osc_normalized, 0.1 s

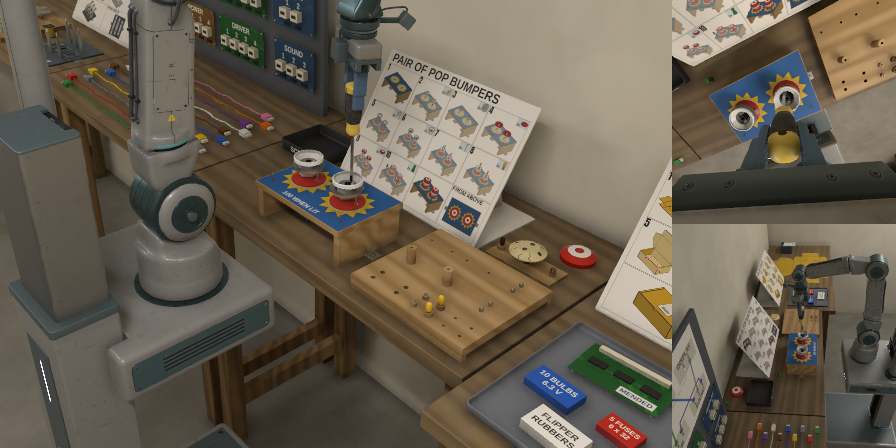R 420 -50 270, -4 3 -100, -36 -93 -1, 31. Base. Camera -474 -1009 821, 56 63 -53, 75 -66 1

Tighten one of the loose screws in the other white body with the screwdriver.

[0.000, 0.000, 0.000, 0.006, 0.000, 0.347, 0.61, 0.000, 0.000, 0.000]
